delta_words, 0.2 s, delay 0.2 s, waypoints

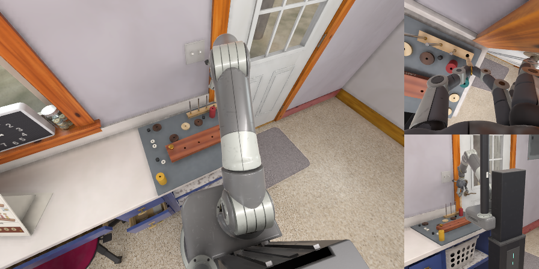R 91 666 829, -4 97 22, 69 -14 71, 0, tips 0 -13 176, 30 114 166, 0 9 178, -30 113 167. Base. Head -15 56. Camera 1662, 0 83 57, 100 0 0

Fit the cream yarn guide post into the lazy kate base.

R right 10 up 29 near 49 ccw 17 open 1t500513494i500502497m500479490r500503497 B500500500 E501500
